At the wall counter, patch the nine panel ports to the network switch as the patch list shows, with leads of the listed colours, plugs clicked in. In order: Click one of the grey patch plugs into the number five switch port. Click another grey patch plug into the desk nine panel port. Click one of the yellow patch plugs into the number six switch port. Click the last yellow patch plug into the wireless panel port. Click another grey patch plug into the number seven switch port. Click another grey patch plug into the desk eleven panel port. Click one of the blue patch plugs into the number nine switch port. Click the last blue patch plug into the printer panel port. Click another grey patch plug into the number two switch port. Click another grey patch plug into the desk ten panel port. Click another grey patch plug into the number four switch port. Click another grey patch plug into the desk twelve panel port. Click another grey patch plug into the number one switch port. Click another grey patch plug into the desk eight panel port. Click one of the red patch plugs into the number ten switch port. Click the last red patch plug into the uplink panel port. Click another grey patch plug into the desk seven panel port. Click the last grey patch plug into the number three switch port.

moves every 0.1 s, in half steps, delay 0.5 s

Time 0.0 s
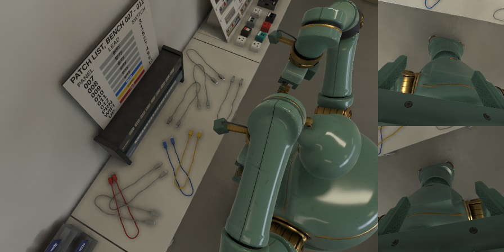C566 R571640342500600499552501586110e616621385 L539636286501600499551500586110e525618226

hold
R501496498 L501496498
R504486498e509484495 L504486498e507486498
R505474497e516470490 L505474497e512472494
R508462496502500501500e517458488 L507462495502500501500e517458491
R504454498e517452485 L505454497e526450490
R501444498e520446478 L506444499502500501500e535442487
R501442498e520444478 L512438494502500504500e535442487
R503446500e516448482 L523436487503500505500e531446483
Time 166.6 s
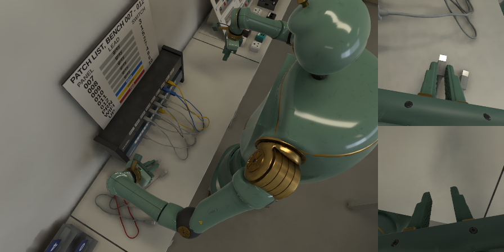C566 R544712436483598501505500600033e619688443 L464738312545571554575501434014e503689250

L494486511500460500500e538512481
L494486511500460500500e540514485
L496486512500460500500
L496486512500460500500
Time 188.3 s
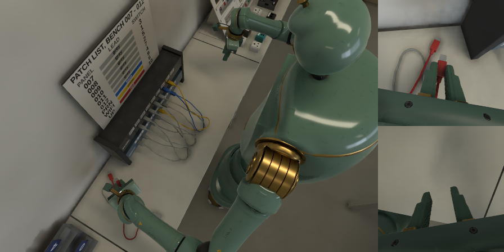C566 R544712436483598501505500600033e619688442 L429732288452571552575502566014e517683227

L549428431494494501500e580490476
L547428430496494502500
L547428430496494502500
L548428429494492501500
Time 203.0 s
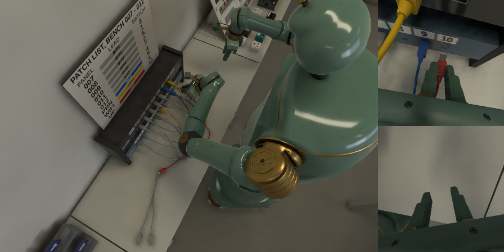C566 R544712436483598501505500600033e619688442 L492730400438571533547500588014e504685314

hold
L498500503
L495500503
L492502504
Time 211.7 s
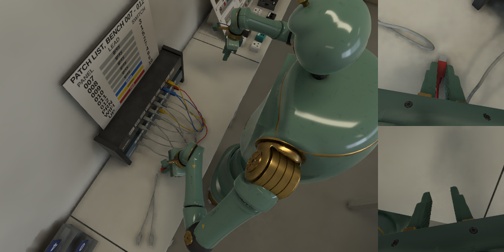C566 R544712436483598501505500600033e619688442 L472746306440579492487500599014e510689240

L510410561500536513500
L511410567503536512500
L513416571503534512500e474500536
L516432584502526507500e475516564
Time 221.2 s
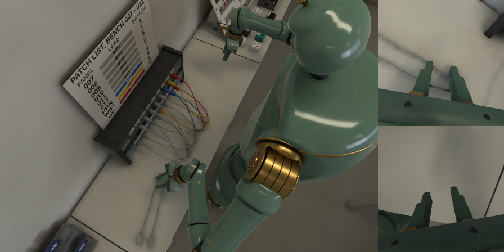C566 R544712436483598501505500600033e619688442 L468742290427567491488500599028e516682227

L478486444501470498500
L472484429500464497500
L472484425500462497500e496482486
L472484425501460498500e494480488
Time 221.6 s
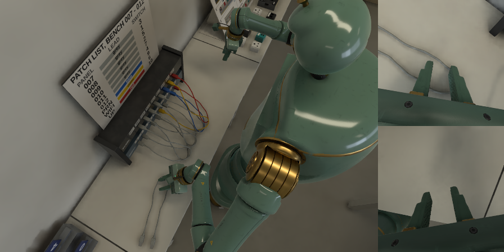C566 R544713436483598501505500600033e619688442 L470742289426567490486500599028e517682227

L475486425501460498500e496482489
L479490423501460498500e499482489
L482494422501460498500e499484489
L483496421501462498500e499482489
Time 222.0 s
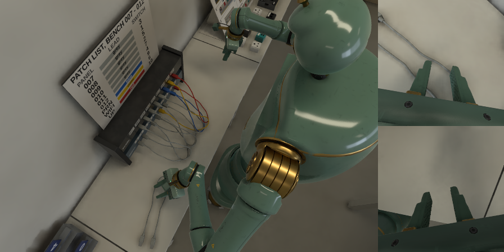C566 R544712436483598501505500600033e619688442 L466740280430568477469500595033e517680225

L485500419500462497500e496482489
L485502419501462498500e495480491
L487500426501464498500
L494500452501476498500
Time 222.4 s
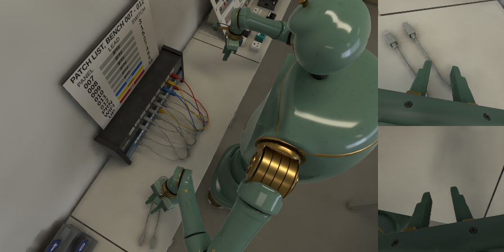C566 R544713436483598501505500600033e619688442 L461737264440569460444500583033e517676222

hold
L501500498
hold
L498502499
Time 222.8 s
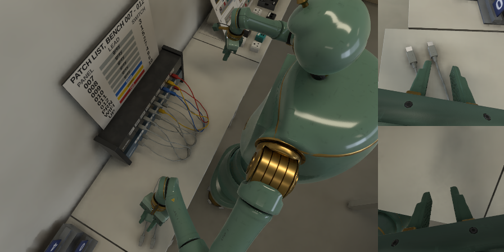C566 R544712436483598501505500600033e619688442 L457737247454570445423500564033e516672219

L493518489
L489536481
L492542481500498500500
L494536488
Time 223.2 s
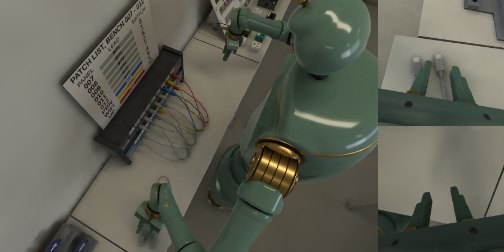C566 R544713436483598501505500600033e619688442 L456737241461571441417500555033e516670219

L497520495
hold
hold
L502500501500500500467
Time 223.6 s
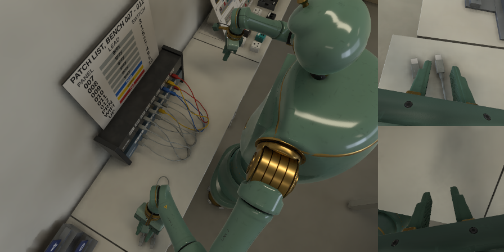C566 R544712436483598501505500600033e619688442 L455741239461571441417500556033e516672219

hold
hold
hold
hold
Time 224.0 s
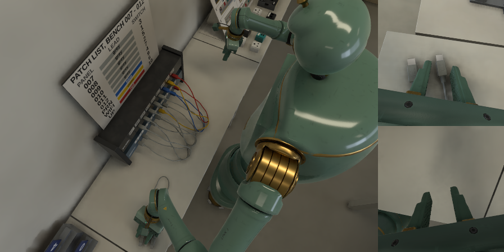C566 R544712436483598501505500600033e619688442 L454746238462571441416500555033e516674221

hold
L492490519497516500500
L485482542497532500500
L482476552497540500500
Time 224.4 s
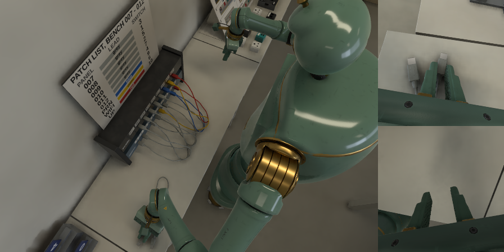C566 R544712436483598501505500600033e619688442 L454746238462571441416500555014e516674221

L482476552496542499500
L480476551496542499500
L482478552496540499500
L484476556497540500500
L487474559497540500500
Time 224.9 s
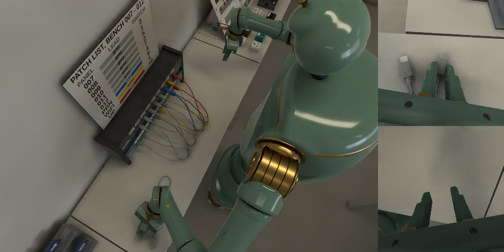C566 R544713436483598501505500600033e619688442 L452744243453570446425501566014e516674220

L490472561497540500500
L495472565497540500500
L500470571496540502500e489488501
L504466576496540502500
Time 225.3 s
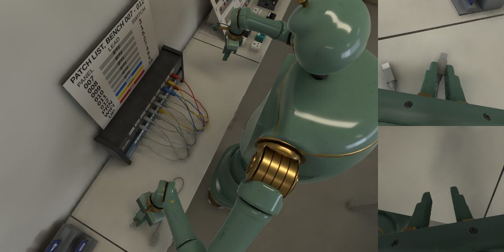C566 R544712436483598501505500600033e619688442 L448739254440569459448504585014e514671220

L507466579498540503500
L507466579498540503500
L507466579498540503500
L507464582499540502500
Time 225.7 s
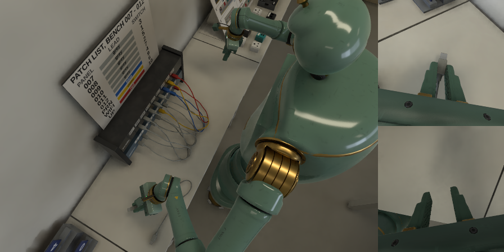C566 R544712436483598501505500600033e619688442 L447734267430568477474506596014e513668219

L510456587500538500500
L514446592501536498500
L520436594504530495500e473504522
L524430593506524492500
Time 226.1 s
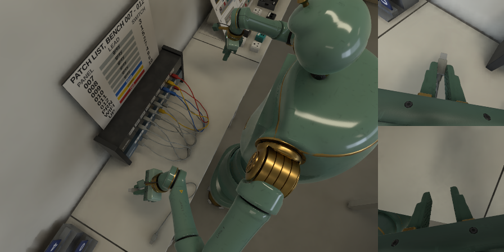C566 R544713436483598501505500600033e619688442 L448726284425565496502509600014e511668220

L525428591507520491500
L525432588506520489500
L521452580505516491500
L515480565503512492500
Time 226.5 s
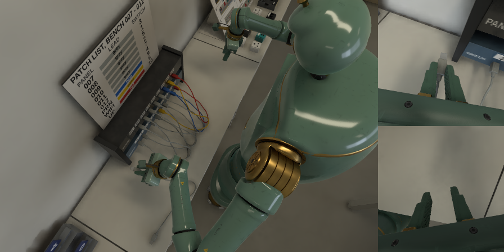C566 R544712436483598501505500600033e619688442 L451717302426566516529509595014e508669223

L498516544504508495500
L483536525
L485530509
hold
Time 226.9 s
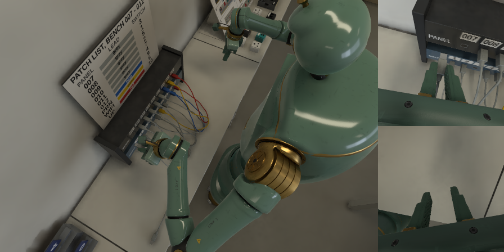C566 R544712436483598501505500600033e619688442 L456702321434569529543503590014e501672232

hold
hold
hold
L497502500
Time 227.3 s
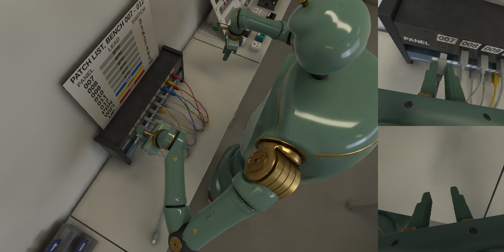C566 R544712436483598501505500600033e619688442 L455706329438571533547500588014e499677239

L493502502498500499500
L492500504
L491500505
L489500504
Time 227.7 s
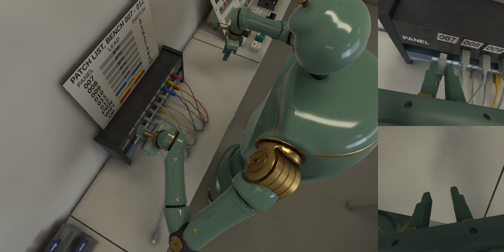C566 R544712436483598501505500600033e619688442 L455706329438571534547500588014e499678240

L489500504
L491498505
L491498505
L491498505
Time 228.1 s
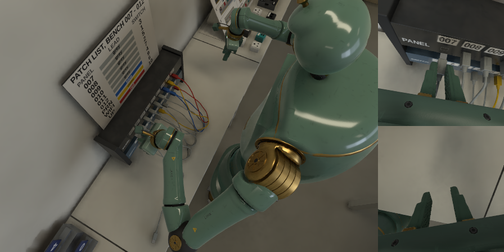C566 R544713436483598501505500600033e619688442 L454707330438571533547500588014e498678240

L489500504
L488500506
L485500506
L484500508
